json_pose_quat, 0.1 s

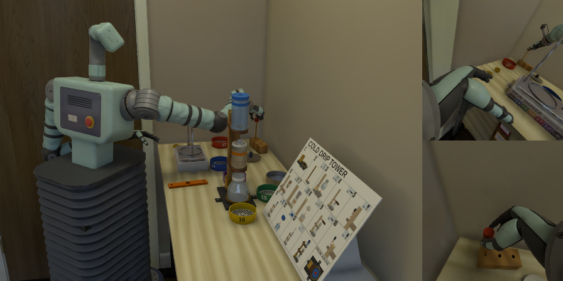R 723 -391 950, 50 27 -82, 47 -88 0, 16, tips 13 18 105, 13 59 106, 5 36 62. L 334 -22 876, 8 -92 -39, -99 -13 11, 81, tips 13 10 103, 18 -89 104, 3 -90 105. Base. Camera -1096 -1242 1570, 80 49 -35, 53 -85 0
{"right": {"position": [0.723, -0.391, 0.950], "rotation": [0.075, -0.925, -0.231, -0.291], "gripper": 0.016, "thumb": [0.013, 0.018, 0.105], "index": [0.013, 0.059, 0.106], "middle": [0.005, 0.036, 0.062]}, "left": {"position": [0.334, -0.022, 0.876], "rotation": [0.397, 0.646, -0.526, 0.385], "gripper": 0.081, "thumb": [0.013, 0.010, 0.103], "index": [0.018, -0.089, 0.104], "middle": [0.003, -0.090, 0.105]}, "base": [0.000, 0.000, 0.000]}

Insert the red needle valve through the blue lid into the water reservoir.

{"right": {"gripper": 0.008, "thumb": [0.013, 0.024, 0.105], "index": [0.013, 0.052, 0.106]}, "base": [0.000, 0.000, 0.001]}
